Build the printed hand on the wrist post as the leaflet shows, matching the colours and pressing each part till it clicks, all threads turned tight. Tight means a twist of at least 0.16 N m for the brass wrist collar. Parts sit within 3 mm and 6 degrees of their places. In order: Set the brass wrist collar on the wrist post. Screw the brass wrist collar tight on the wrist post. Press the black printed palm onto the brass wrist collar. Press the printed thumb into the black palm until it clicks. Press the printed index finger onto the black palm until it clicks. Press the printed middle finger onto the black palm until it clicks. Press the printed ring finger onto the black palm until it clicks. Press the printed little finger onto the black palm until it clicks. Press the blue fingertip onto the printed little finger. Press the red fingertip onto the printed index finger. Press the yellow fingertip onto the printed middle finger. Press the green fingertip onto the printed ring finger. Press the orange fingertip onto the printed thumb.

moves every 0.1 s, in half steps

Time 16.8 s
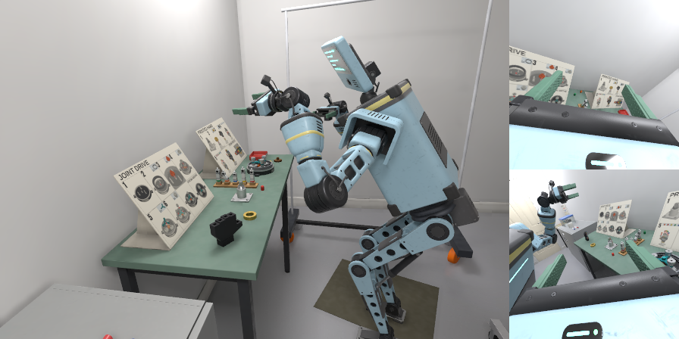C519 R577565627429507430430507571110e652627671 L490529521423507564559470575110e547590445

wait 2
R500502500 L500502500
Re509498492 Le502504504
Re515494486 Le505504507
Re517492483 L500502500e505504510
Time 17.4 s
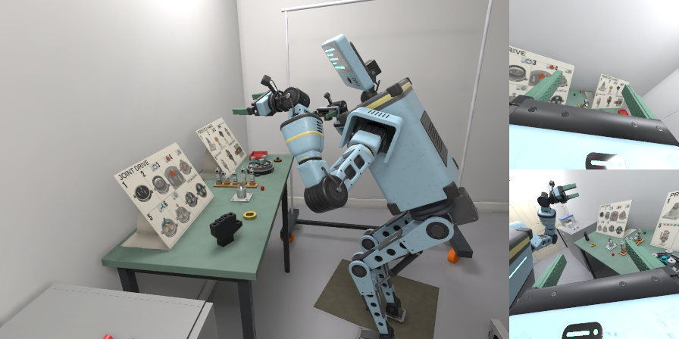C519 R577565626429507430430506571110e654626670 L490529521423507563559470575110e547590446

Re520492480 Le505506510
R499504502e523488480 L499504502e509504511
Re525486477 Le511504512
Re527482473 Le512504513
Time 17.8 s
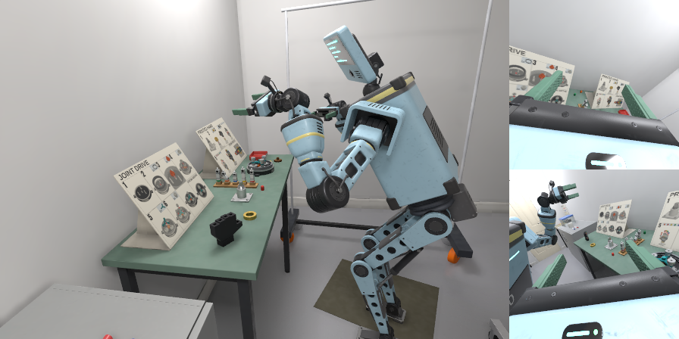C519 R577565627429507430430506571110e658624666 L490530521423506563559470575110e549591448

Re528480471 Le517504514
Re528476471 L500504500e519502514
Re528474471 L499504502498500499500e522500514
R498502499e529472470 Le525498514
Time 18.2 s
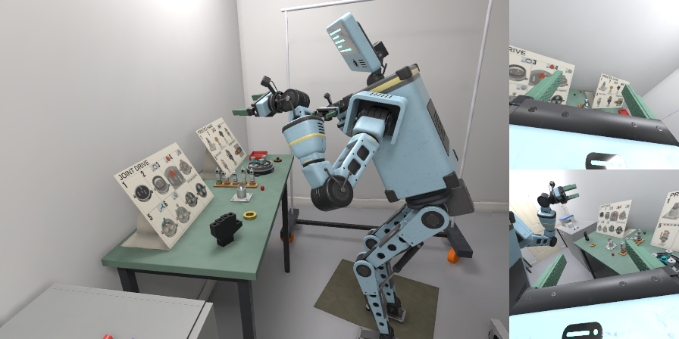C519 R577565627429507430430506571110e664619659 L490530521423507563559470575110e553592451

Re529470470 Le529498515
Re529468470 Le532496515
Re526466470 Le534494513
Re524466473 L502502501e534492513
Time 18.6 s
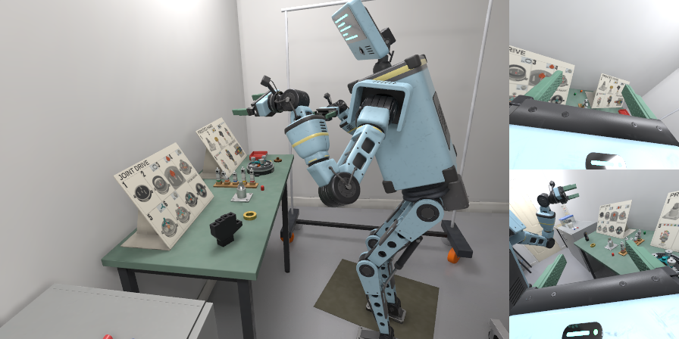C519 R577565627429507430430506571110e671612652 L490530521423507563559470575110e559591454

Re521468476 Le532492512
R500500500e514472481 Le526492510
R500498500e510476485 L500500500e520492507
Re508482491 L500498500e516492506
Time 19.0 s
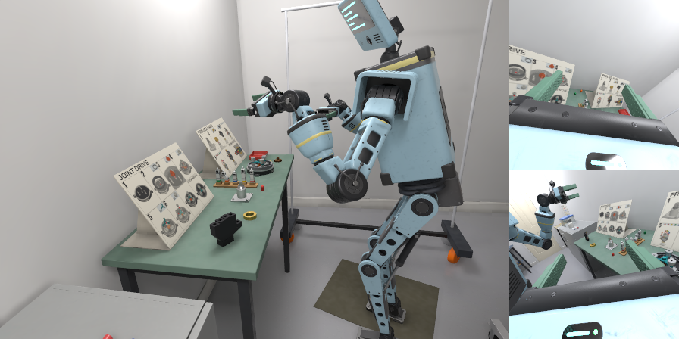C519 R577565626429507430430507571110e674606648 L490530521423507563559470575110e565589457

R500498500 L501496498e510494504
R500498500 Le507496501
hold
L500498500
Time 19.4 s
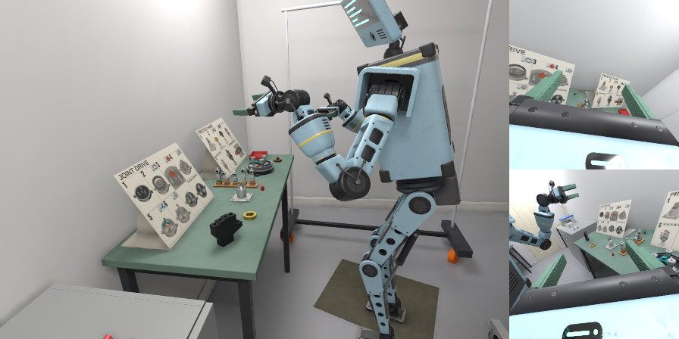C519 R577565627429507430430507571110e675604647 L490530521423507563559470575110e567588457

hold
hold
hold
L485522481492500482466
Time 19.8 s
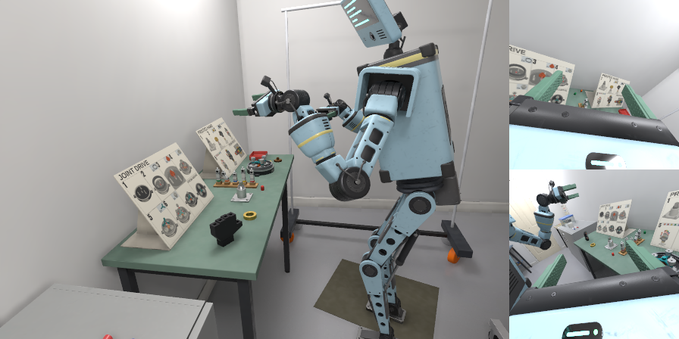C519 R577565626429507430430507571110e675604647 L490530521423507563559470575110e567588457

L471554464482498463500
L478596467475496452500e493462462
L490632481472496447500e501476472
L498648487469494444500e500476476
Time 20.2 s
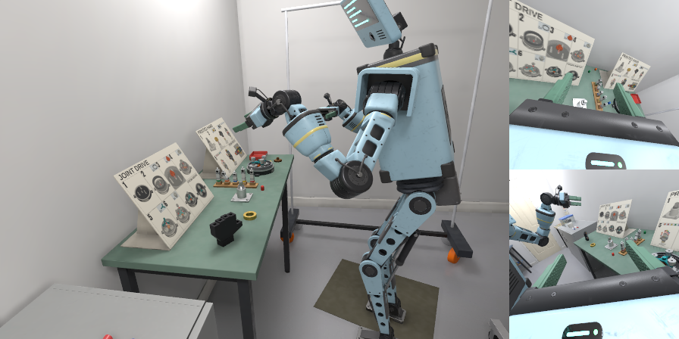C519 R577565626429507430430507571110e675604647 L486550515430542558546465582076e566581450

L502648489468492443500e493472481
L505648486468490443500e484470488
L503646484468490445500e474474499
L504642483467488447500e465480512
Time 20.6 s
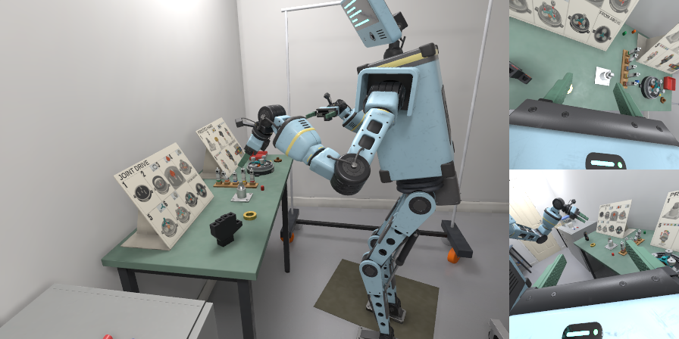C519 R577565626429507430430507571110e675604647 L486582512453579539526470592076e563576447

L506640484464486447500e459490528
L506638484464486450500e456504547
L506632484466488451500e459516562
L506608487469490460500
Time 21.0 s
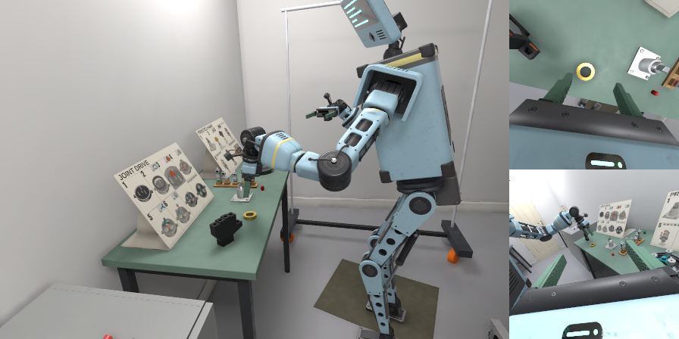C519 R577565626429507430430507571110e675604647 L487613509486598512508489599076e554576457

L505578491475492470500
L504542495486496485500
hold
hold
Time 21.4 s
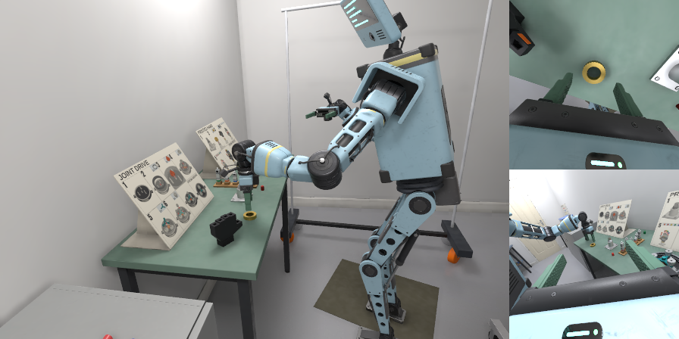C519 R577565627429507430430507571110e675604647 L488624508500600500504500600076e550578464

hold
hold
L500520500
L501542498500498500500
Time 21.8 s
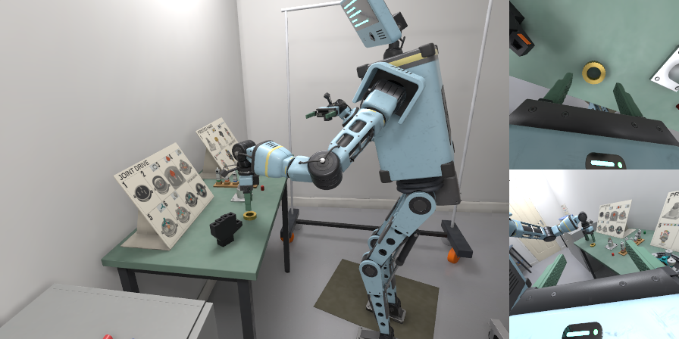C519 R577565627429507430430507571110e675604647 L488625507500600500504500600076e551578464

L501550498
L500544500
L499534502
L500522500
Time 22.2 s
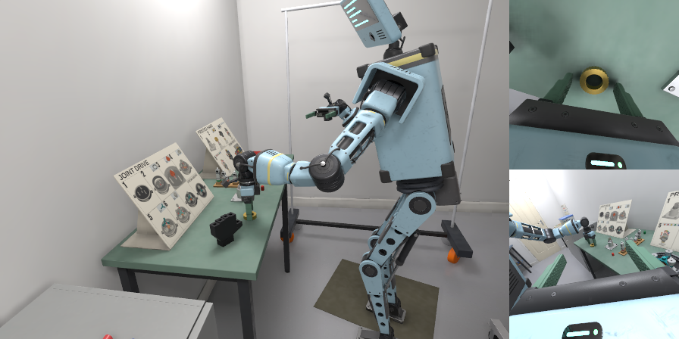C519 R577565626429507430430507571110e675604647 L488635507500600500503500600076e552581465

L500508500
hold
hold
L500500500500500500460
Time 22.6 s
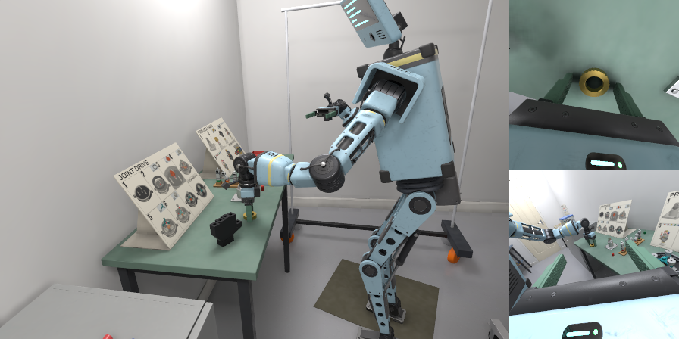C519 R577565626429507430430507571110e675604647 L488636507500600500503500600076e552581466

L500500500500500500460
L500500500500500500460
L500500500500500500460
L500500500500500500490
L500500500500500500490
L500500500500500500490
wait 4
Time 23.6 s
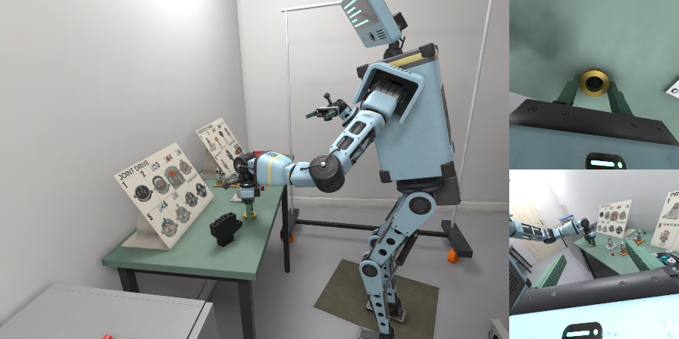C519 R577565626429507430430507571110e675604647 L488636507500600500503500600051e552581465

L499478513500502500500
L498456530500504500500
L494442559500508500500
L493440587500510500500
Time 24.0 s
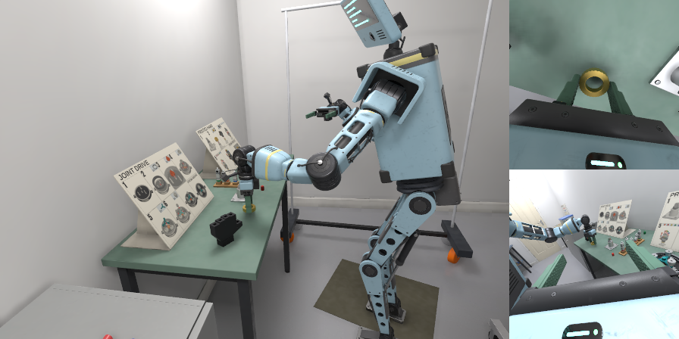C519 R577565626429507430430507571110e675604647 L487629514500600500507500600051e549580469

L493440600500512500500
L494440601500512500500e458474564
L493440600500512500500e454458558
L494444593500512500500e460460561
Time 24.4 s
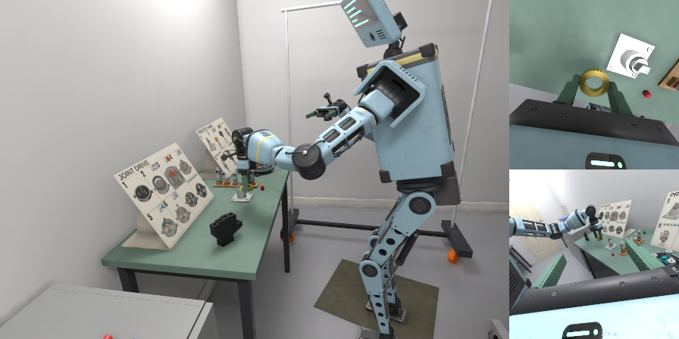C519 R577565627429507430430507571110e675604647 L486616536500600500516500599051e540575483

L495454575502510501500e469466550
L497466556502508501500e478472537
L498482527e489484519
L501494508
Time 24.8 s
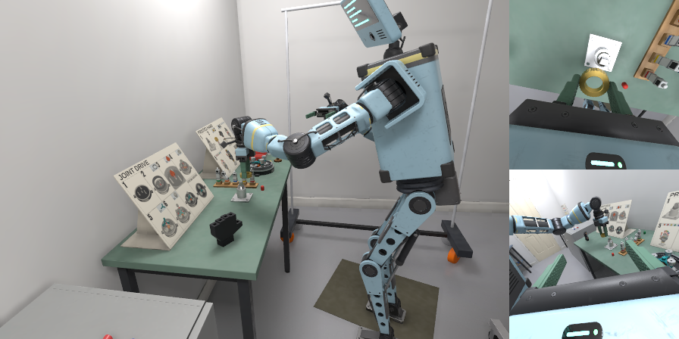C519 R577565627429507430430507571110e675604647 L485608548499600500521500598051e535569492

hold
hold
hold
L480506514
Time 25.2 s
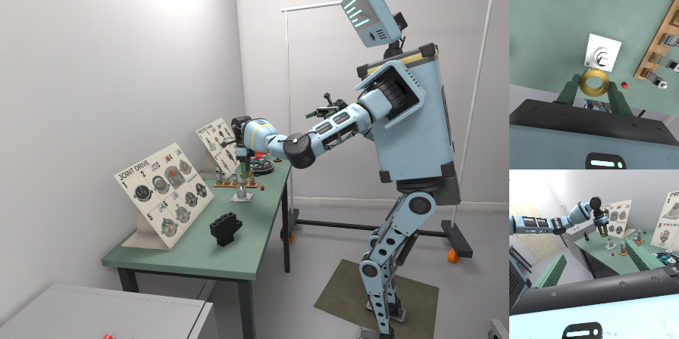C519 R577565626429507430430507571110e675604647 L485608548499600500521500598051e535569491

L462512528
L465520528
L480524517500502500500
L492528506
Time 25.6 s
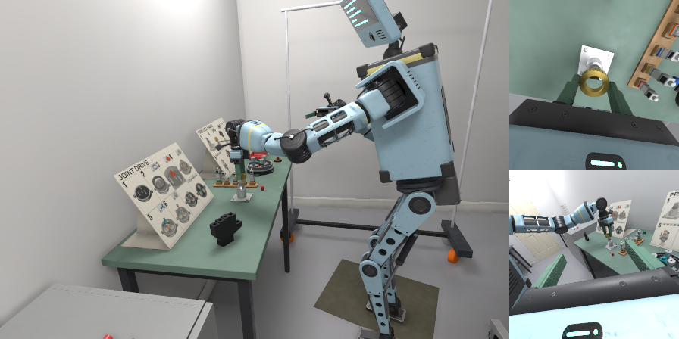C519 R576565627429507430430507571110e675604647 L478613553500600500522500598051e534567500

L499528502
L500530500
L500528500
L500530500
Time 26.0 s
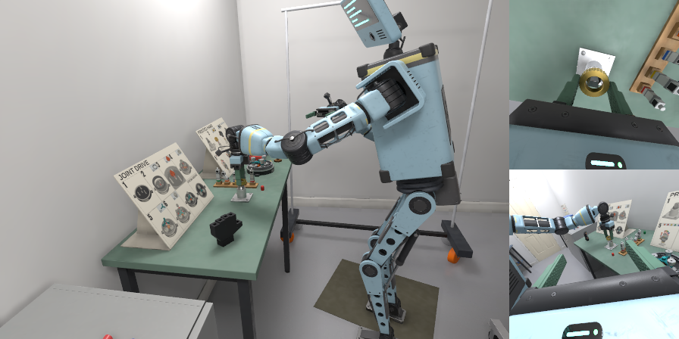C519 R577565627429507430430507571110e675604647 L478619553500600500522500598051e535569501

L500528500
L500516500
hold
hold
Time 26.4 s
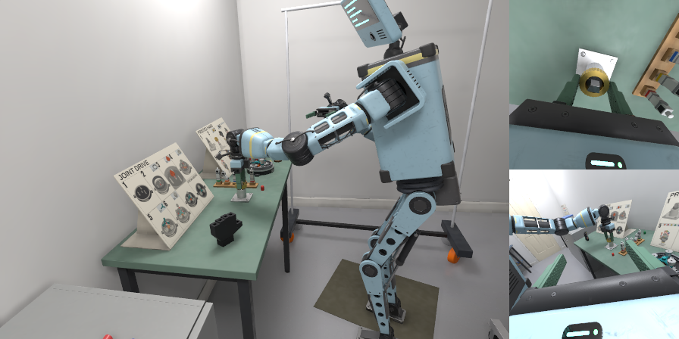C519 R577565626429507430430507571110e675604647 L478622553500600500522500598051e535570502

L499504502500524500500
L498504499500544500500
L498504499500538500500
L498506499500522500513
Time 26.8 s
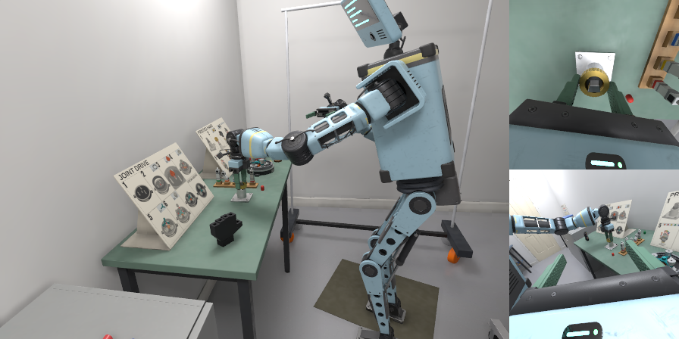C519 R577565627429507430430507571110e675604647 L478622553500600500542500591051e535569501

hold
L500502500
hold
L500498500500494500500
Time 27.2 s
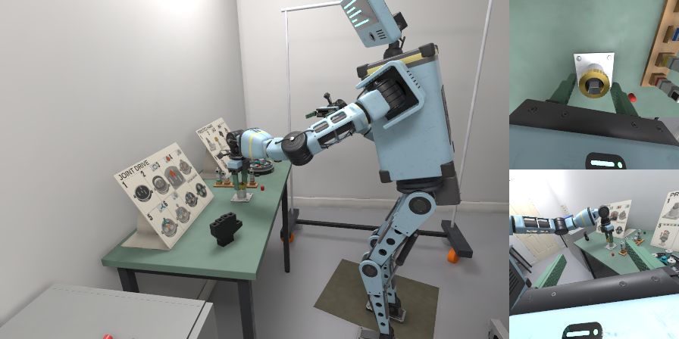C519 R577565627429507430430507571110e675604647 L478623553500600500546500589064e535569501

L500500500500456500500
L500500500502416501500
L502500501500400503500
L502500501499396502500
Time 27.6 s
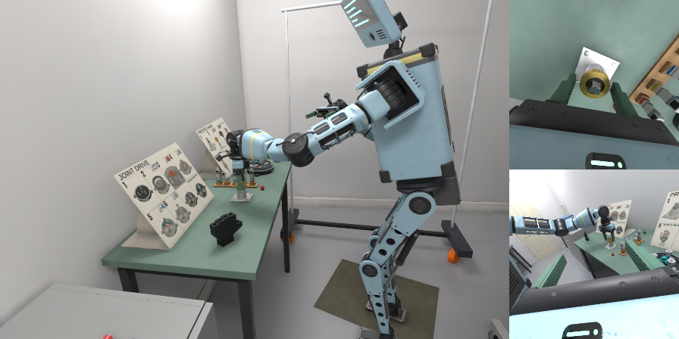C519 R577565626429507430430507571110e675604647 L478623553499600500496500600064e536571502

L500500500500394500500
L500500500500394500500
L499500502502396501500
L500500500500394503500
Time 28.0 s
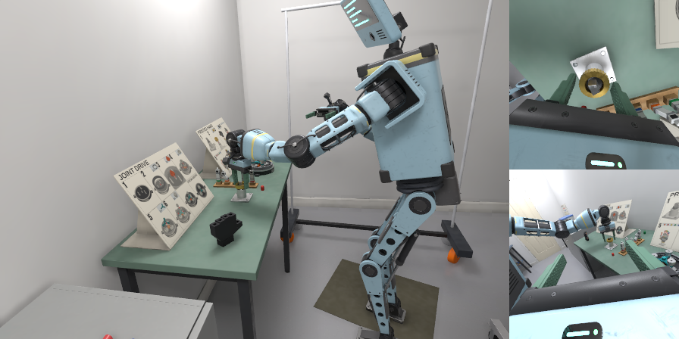C519 R577565627429507430430507571110e675604647 L478623553500600501426499567064e538574504

L503500500499394502500
L502500501500396500500
L500500500500396500500
L500502500499396502500
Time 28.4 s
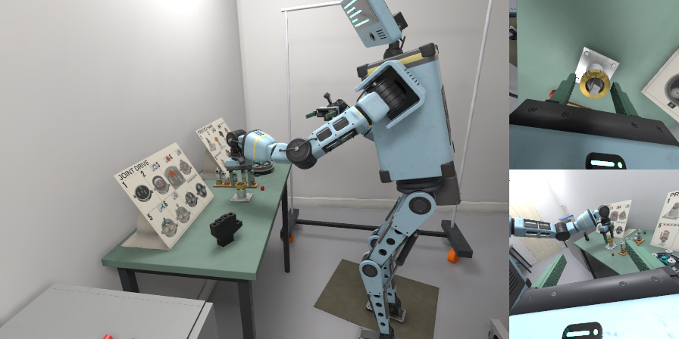C519 R577565627429507430430507571110e675604647 L478623553500600500400500493064e540577507

L500502500499396502500
L502500501502396501500
L502498501502396501500
L500500500499396502500
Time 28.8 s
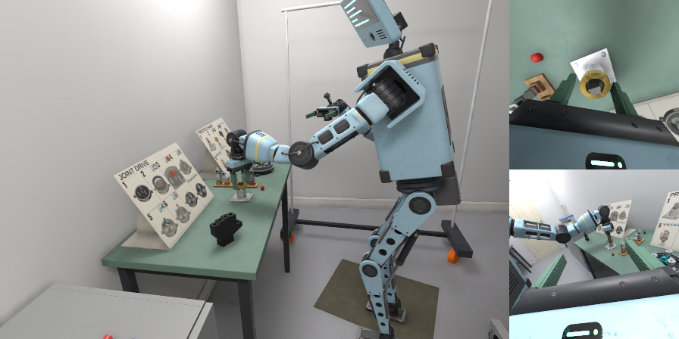C519 R577565626429507430430507571110e675604647 L478623553500600501435500424064e542580511

L500500500499394502500
L500500503499396502500
L500500503500396503500
L500500500502396501500
